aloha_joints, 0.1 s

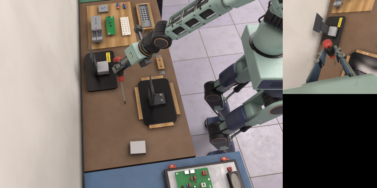R joints -48 38 -40 115 32 5 44, 607 70 954, 56 -16 -82, -71 -61 -36, 32. Torso joints 384. Base. Camera 497 722 1809, 3 -52 -85, -100 -2 -2
[-0.842, 0.655, -0.706, 2.011, 0.561, 0.095, 0.763, 0.23, 0.384, 0.000, 0.000, 0.000]

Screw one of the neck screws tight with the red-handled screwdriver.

[-1.154, 0.784, -0.966, 2.167, 0.517, -0.105, 0.778, 0.00, 0.384, 0.000, 0.000, 0.000]
